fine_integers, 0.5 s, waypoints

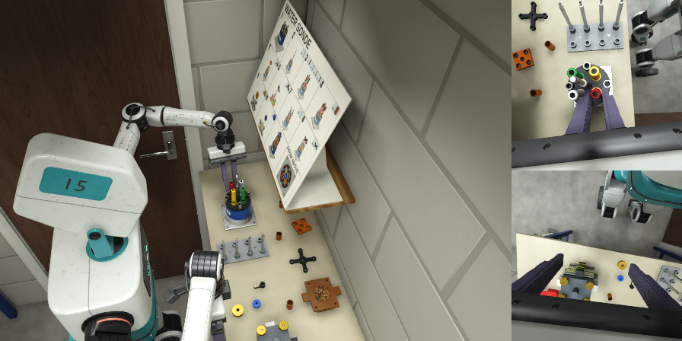R 295 -195 262, 0 0 -100, 0 100 0, 128. L 448 335 141, 1 -34 -94, -100 -4 0, 20. Base. Camera 280 -642 1254, 18 67 -72, 97 -25 1
29498,-19479,26198,5,-31414,-17,12800,44839,33464,14134,20785,-19918,3600,1963,0,0,0

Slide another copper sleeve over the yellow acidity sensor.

29484,-19516,26250,7,-31415,-16,12800,44837,33461,15474,20885,-19823,3599,3463,-29,1,0
